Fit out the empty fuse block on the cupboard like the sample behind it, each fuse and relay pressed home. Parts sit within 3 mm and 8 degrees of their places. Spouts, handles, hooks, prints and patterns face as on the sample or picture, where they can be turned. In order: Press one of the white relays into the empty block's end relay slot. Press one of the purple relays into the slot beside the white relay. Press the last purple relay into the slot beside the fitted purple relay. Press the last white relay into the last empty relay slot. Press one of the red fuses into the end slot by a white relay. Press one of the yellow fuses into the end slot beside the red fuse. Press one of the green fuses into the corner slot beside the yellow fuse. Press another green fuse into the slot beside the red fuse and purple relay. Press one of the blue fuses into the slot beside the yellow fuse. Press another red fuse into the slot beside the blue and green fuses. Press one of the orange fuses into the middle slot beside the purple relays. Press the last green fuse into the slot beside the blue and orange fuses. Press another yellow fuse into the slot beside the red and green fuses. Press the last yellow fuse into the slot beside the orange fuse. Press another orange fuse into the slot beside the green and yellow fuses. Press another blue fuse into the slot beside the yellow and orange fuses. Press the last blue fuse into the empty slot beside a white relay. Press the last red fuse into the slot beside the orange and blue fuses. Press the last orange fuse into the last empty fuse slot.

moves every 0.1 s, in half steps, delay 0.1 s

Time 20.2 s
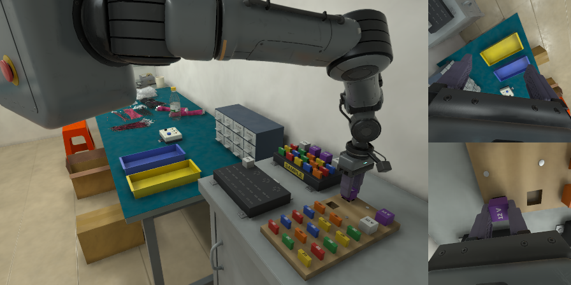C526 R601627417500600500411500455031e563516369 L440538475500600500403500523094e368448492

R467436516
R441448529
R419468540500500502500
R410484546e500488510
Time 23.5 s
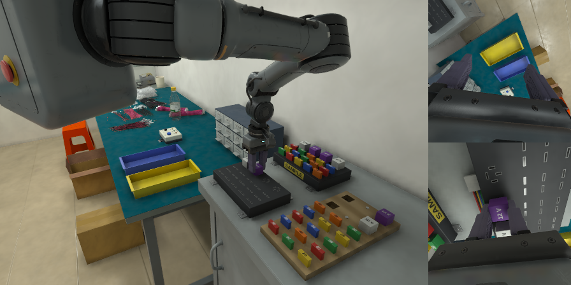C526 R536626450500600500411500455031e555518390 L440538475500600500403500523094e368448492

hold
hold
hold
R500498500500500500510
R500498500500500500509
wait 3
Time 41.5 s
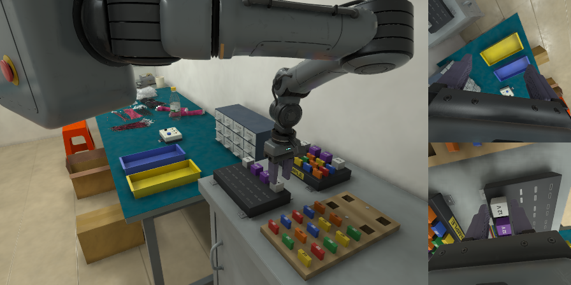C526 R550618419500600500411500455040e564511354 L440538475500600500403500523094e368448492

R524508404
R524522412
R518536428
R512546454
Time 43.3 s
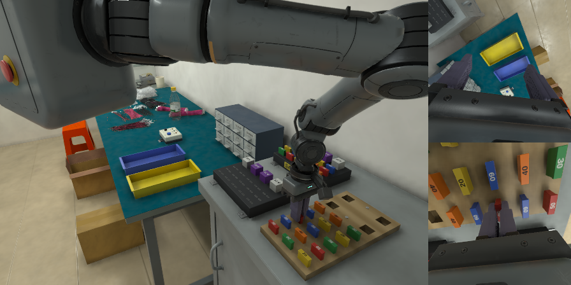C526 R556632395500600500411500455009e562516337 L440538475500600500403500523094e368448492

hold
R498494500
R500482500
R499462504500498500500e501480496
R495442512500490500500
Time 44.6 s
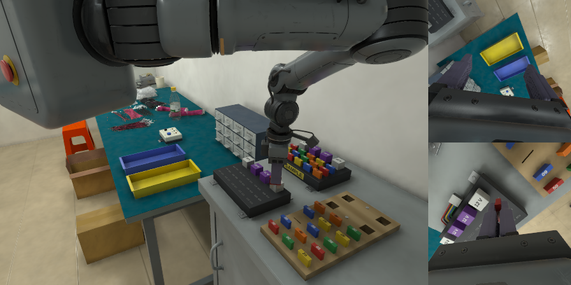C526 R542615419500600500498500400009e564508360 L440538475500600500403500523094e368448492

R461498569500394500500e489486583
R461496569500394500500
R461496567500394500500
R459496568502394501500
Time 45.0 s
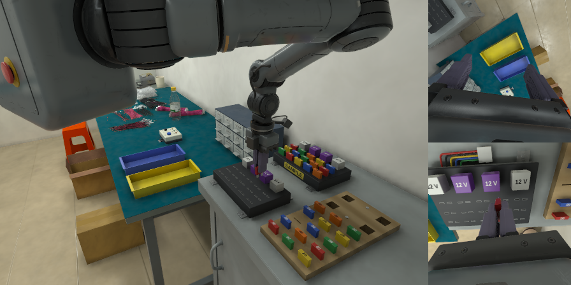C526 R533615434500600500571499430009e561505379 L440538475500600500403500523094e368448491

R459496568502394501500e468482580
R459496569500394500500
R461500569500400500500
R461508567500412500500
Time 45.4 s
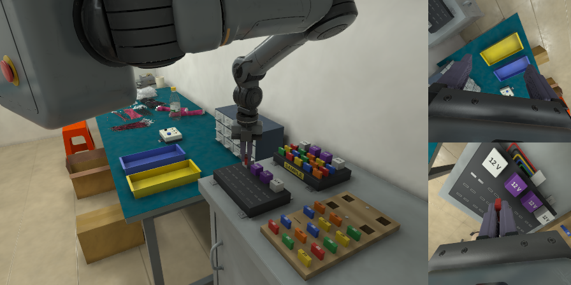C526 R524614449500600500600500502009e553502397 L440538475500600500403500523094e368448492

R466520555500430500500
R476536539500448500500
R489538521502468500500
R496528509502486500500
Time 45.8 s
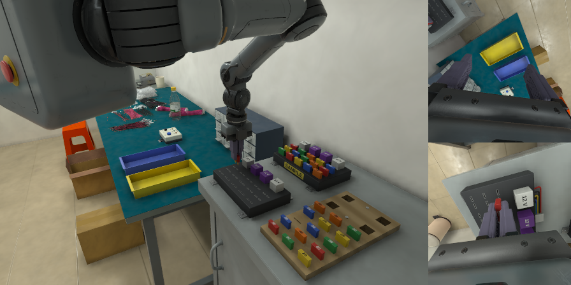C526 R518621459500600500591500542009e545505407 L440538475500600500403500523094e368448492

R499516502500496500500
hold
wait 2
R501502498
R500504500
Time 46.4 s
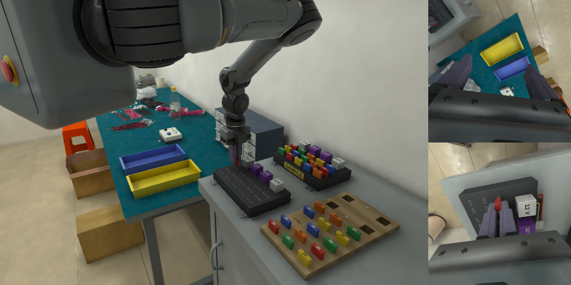C526 R518623459500600500590500544009e545506408 L440538475500600500403500523094e368448492

R500508500
R500512500
R500518498
R500524500
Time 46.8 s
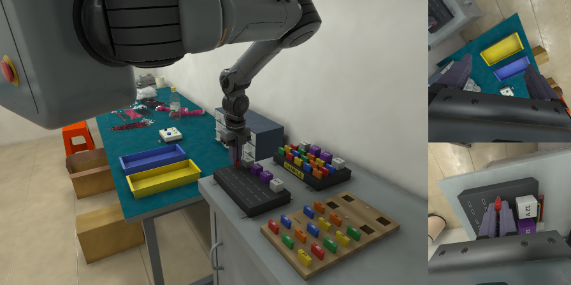C526 R518625459500600500590500544009e544508408 L440538475500600500403500523094e368448492

R500526500
R500526500
R500526498502500500500
hold
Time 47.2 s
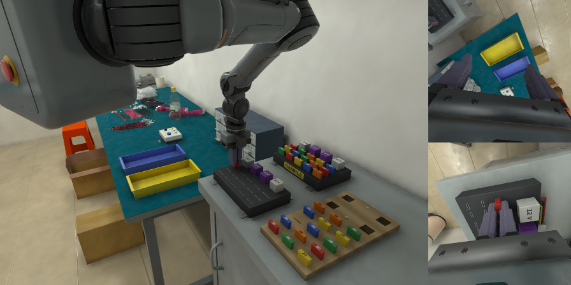C526 R518627459500600499590501544009e544509409 L440538475500600500403500523094e368448492

hold
R500508498e506514490
R500500498e508514490
hold
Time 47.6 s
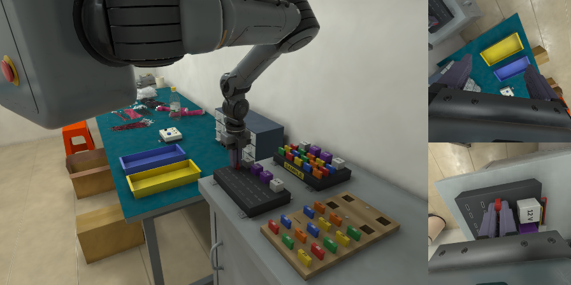C526 R518627459500600500590500544009e545511408 L440538475500600500403500523094e368448492

R500498500
hold
hold
R500498500500500500510
R500498500500500500509
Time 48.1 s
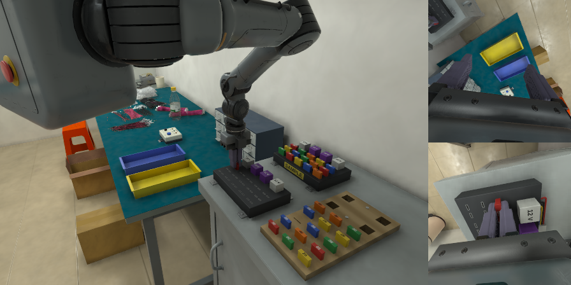C526 R518627459500600500590500544009e545511408 L440538475500600500403500523094e368448492

hold
hold
R500494500
R500484500
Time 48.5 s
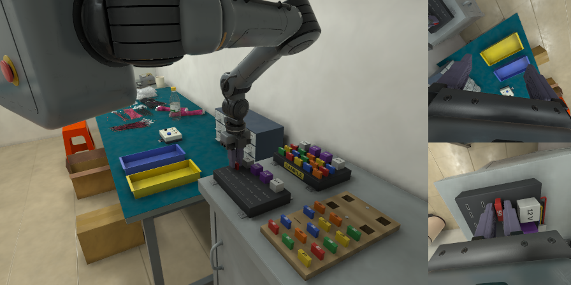C526 R518627459500600500590500544018e545511408 L440538475500600500403500523094e368448492

R505470495
R513458485
R527460465
R543474440
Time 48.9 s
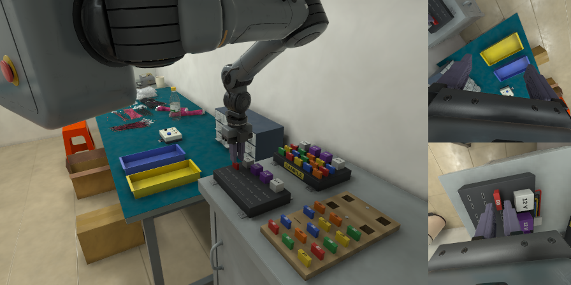C526 R521619455500600500590500544018e549505403 L440538475500600500403500523094e368448492

R554490423e551494420
R558500418e548506410
R560504418e542508408
R562504415e535512397
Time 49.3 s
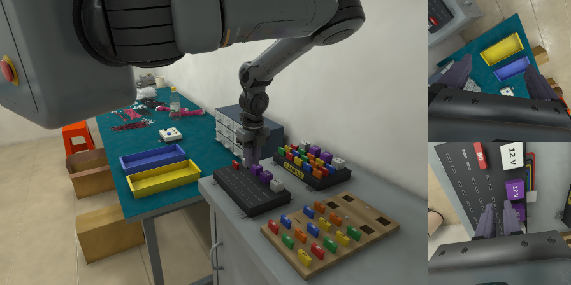C526 R534617438500600500590500544018e559505383 L440538475500600500403500523094e368448492

R562504415e529510398
R562504415e521504398
R563502419e514510396
R562504417e507508402
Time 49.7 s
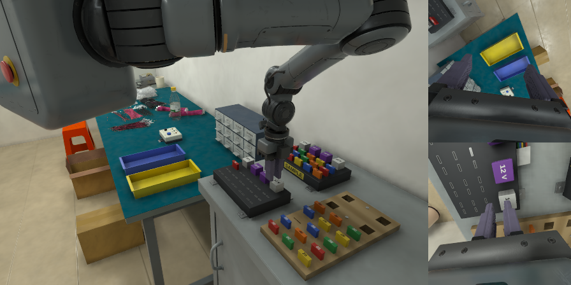C526 R548618419500600500590500544018e564507360 L440538475500600500403500523094e368448492

R560506416
R560504418e494508407
R560504418e488514408
R562506415
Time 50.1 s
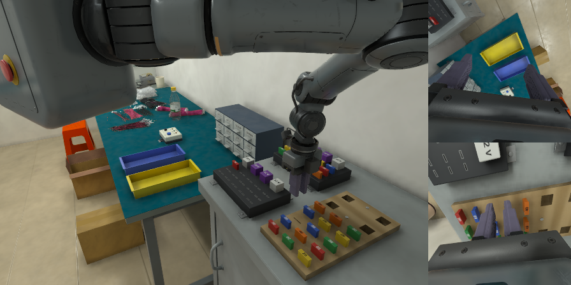C526 R561619400500600500590500544018e563509339 L440538475500600500403500523094e368448492

R556516425
R543530440
R528542460
R514550482
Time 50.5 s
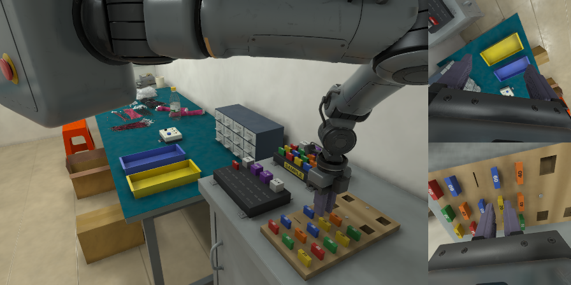C526 R571625387500600500590500544018e561510329 L440538475500600500403500523094e368448492

R503544497
R499528502
R500514500e500510500
Re499508496
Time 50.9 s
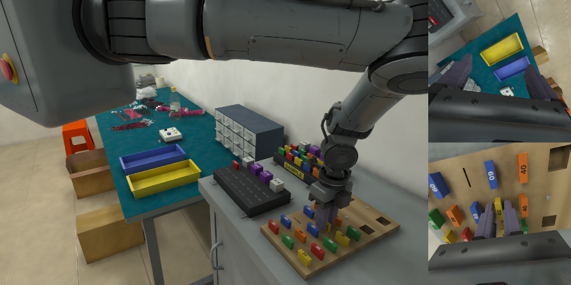C526 R572632387500600500590500544018e562513332 L440538475500600500403500523094e368448492

hold
hold
hold
R500500500500500500482
hold
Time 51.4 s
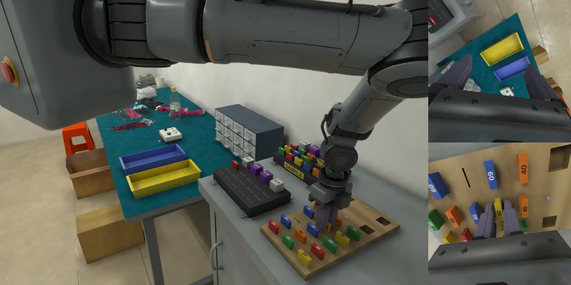C526 R572632386500600500590500544018e561514332 L440538475500600500403500523094e368448491

hold
hold
hold
hold
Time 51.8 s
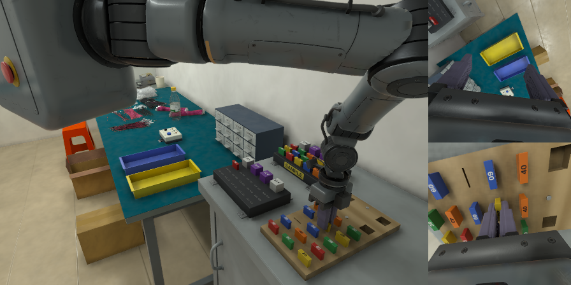C526 R572632386500600500590500544009e561514332 L440538475500600500403500523094e368448491

R500494500
R500484500
R497466503
R494444508
R481438523
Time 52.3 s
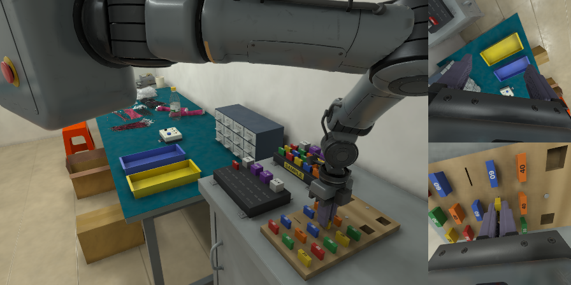C526 R571626387500600500590500544009e561511328 L440538475500600500403500523094e368448491

R463446544
R447464562
R437482573
R432494576
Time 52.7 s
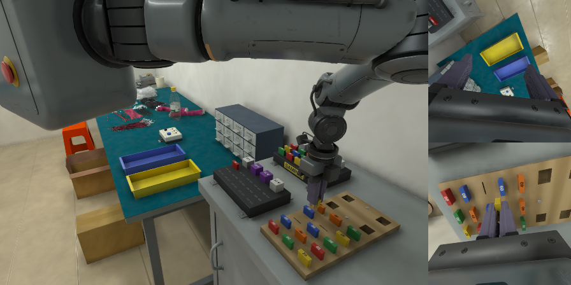C526 R562616398500600500590500544009e563510336 L440538475500600500403500523094e368448491

R432496578e512504584
R432496578e508500586
R432496578
R432498576
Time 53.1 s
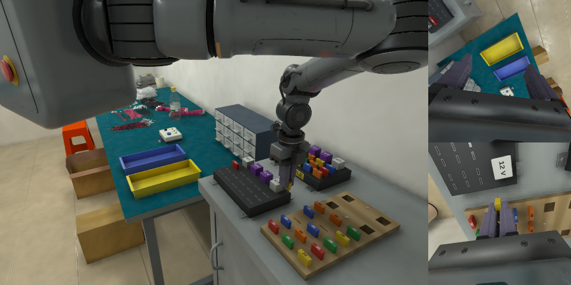C526 R547615415500600500590500544009e564511356 L440538475500600500403500523094e368448492

R434496577
R434498577
R434496577
R432496578
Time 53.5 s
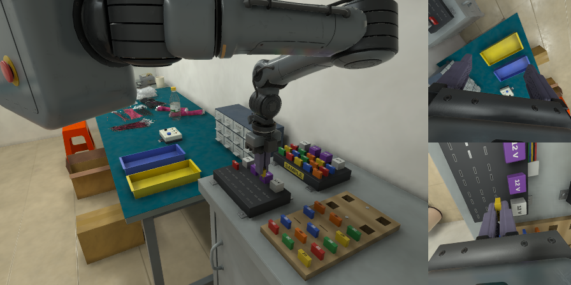C526 R532615432500600500590500544009e561513376 L440538475500600500403500523094e368448492

R432496578e468504590
R436502575e462502589
R441510570
R451524555
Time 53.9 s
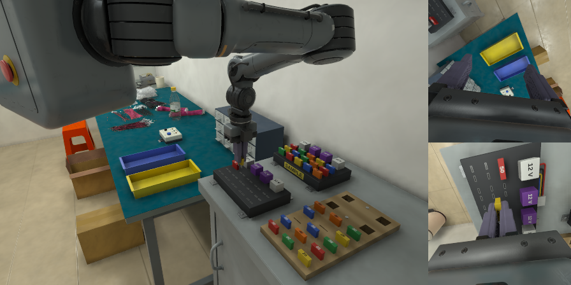C526 R517615449500600500590500544009e553515396 L440538475500600500403500523094e368448492

R469536534
R487536515
R497526505
R500514502
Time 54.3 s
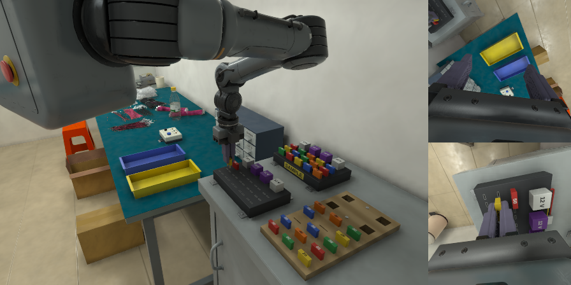C526 R511621455500600500590500544009e548519401 L440538475500600500403500523094e368448492

hold
hold
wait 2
R500502500
R500504500
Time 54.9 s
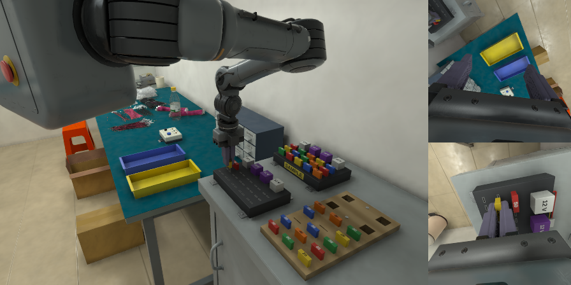C526 R512623455500600500590500544009e548520401 L440538475500600500403500523094e368448492

R498508500
R500512500
R500518500
R500524500
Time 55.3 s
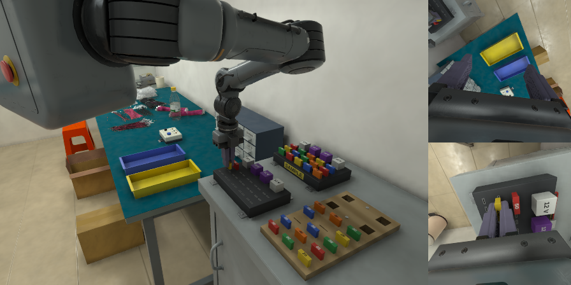C526 R511625455500600500590500544009e547522402 L440538475500600500403500523094e368448492

R500526500
R500526500
R500526498
R500518498
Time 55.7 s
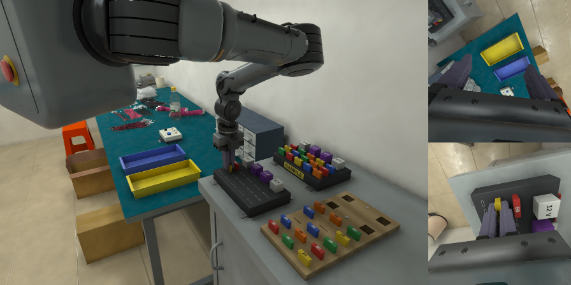C526 R511627455500600499590500544009e547523402 L440538475500600500403500523094e368448492

R500508498
R500500498
R500498500
hold
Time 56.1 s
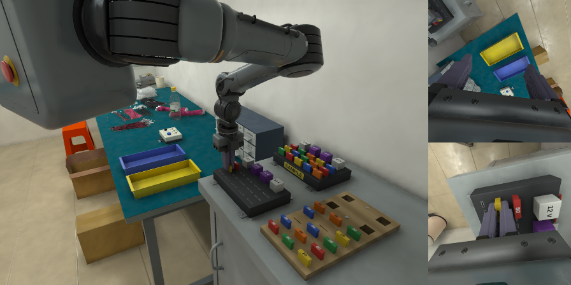C526 R511627455500600500590500544009e547523402 L439538475500600500403500523094e368448492

hold
R500498500500500500510
R500498500500500500509
hold
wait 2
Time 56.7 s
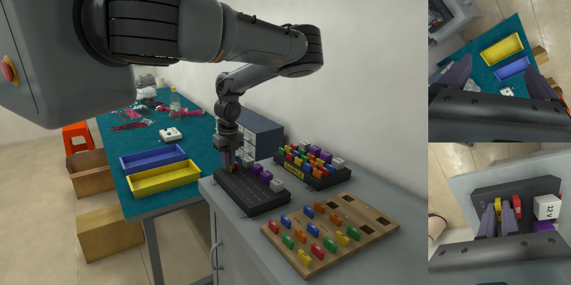C526 R511627455500600500590500544018e547523402 L440538475500600500403500523094e368448492

hold
R500494500
R500484500
R502470493
R508460482
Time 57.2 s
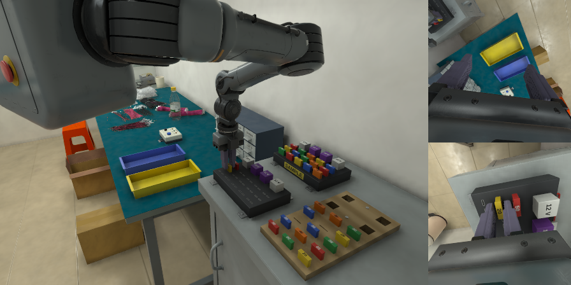C526 R511624455500600500590500544018e548521401 L440538475500600500403500523094e368448492

R517462461
R525474434
R533486416
R537498407
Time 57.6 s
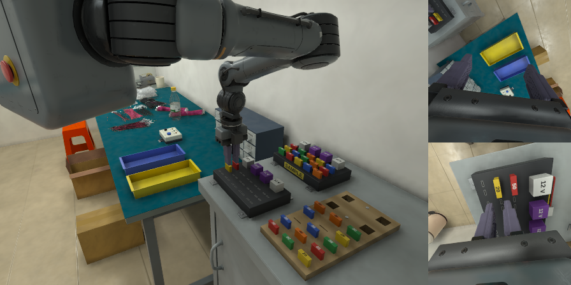C526 R516617444500600500590500544018e556517389 L440538475500600500403500523094e368448492

R537504405
R536504403
R536504403e525486399
R537504405
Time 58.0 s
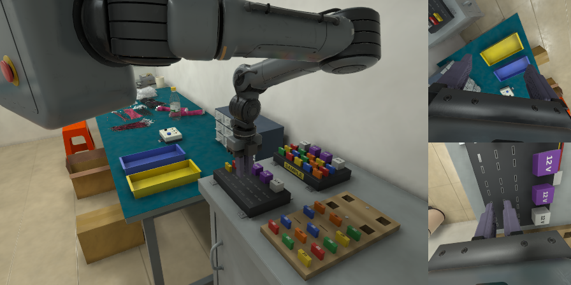C526 R524618423500600500590500544018e563515367 L440538475500600500403500523094e368448492

R537504405
R539504404
R537504405
R537504405
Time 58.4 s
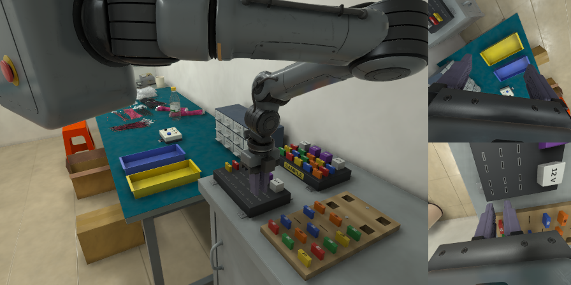C526 R533618402500600500590500544018e564513342 L440538475500600500403500523094e368448492

R536504403
R537506405
R533516416
R527532432
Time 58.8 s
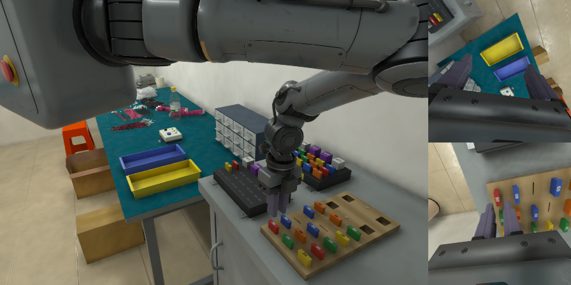C526 R540619383500600500590500544018e559512323 L440538475500600500403500523094e368448492

R516544457
R508550482
R503542497
R500528500
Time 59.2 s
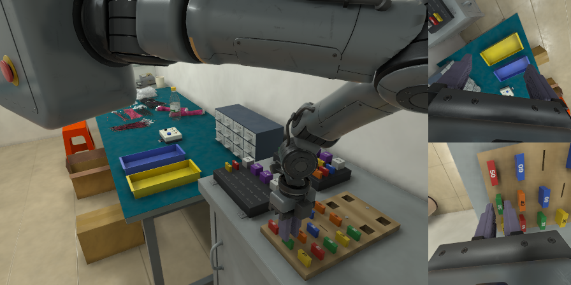C526 R544629373500600500590500544018e556513316 L440538475500600500403500523094e368448492

R500514500
hold
R500500500
hold
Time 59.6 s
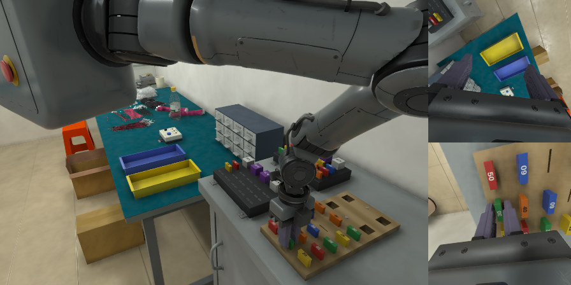C526 R544632373500600500590500544018e556514317 L440538475500600500403500523094e368448492

hold
R500500500500500500482
hold
hold
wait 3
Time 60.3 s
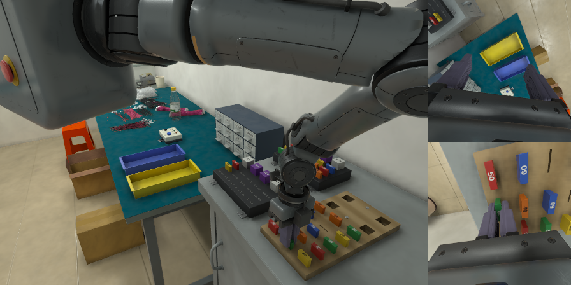C526 R544632373500600500590500544009e556514317 L440538475500600500403500523094e368448492

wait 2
R500494500
R500484500
R499466504500502500500
R496444509500506500500
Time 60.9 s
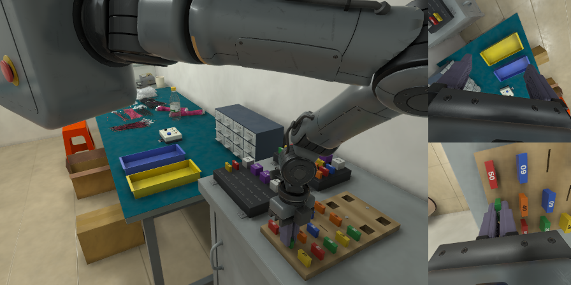C526 R544630373500600500590500544009e555513315 L440538475500600500403500523094e368448492

R490438525500518500500
R478448544500534500500e518486533
R468464565500552500500e530494567
R464482574498568500500
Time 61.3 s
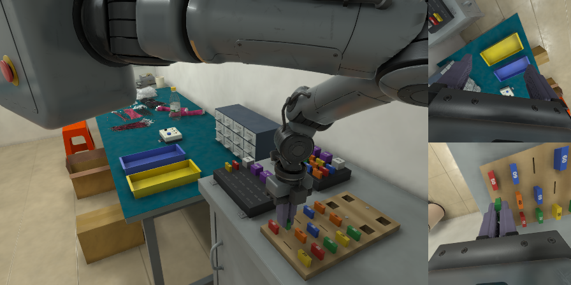C526 R540617380501600500597499526009e558510321 L440538475500600500403500523094e368448492

R459494576499582502500
R461496579500592500500
R463496579500596500500
R461498579500598500500e511512598
